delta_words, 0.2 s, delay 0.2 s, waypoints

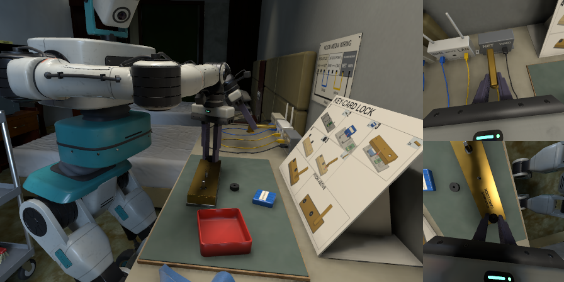R 8 285 739, 0 100 0, -84 0 54, 26. L 185 240 1005, 57 82 -5, -9 0 -100, 21. Base. Camera 344, 1 30 95, 100 -4 0

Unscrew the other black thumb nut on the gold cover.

R right 0 tipaway 0 open 7 L right 0 tipaway 0 close 10 B500500500
